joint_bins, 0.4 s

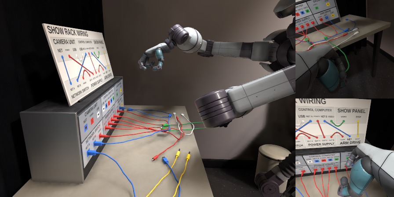R joints 120 51 -79 114 58 -74 100, 783 -122 1134, 19 44 -88, 91 -41 0, 21, tips 24 29 134, 25 87 135, 9 54 93. L joints 99 10 -113 135 19 -97 129, 371 -187 794, -2 -27 -96, -100 8 -1, 0, tips 23 -54 134, 27 -72 136, 9 -56 78. Torso joints 422. Base. Camera 698 960 1275, 8 -96 -26, -100 -8 -1

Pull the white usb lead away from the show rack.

128 128 128 128 128 128 128 46 128 128 128 128 128 128 128 128 128 127 126 127 128 127 126 129 0 129 123 126 129 132 126 128 128 128 128 128 128 128
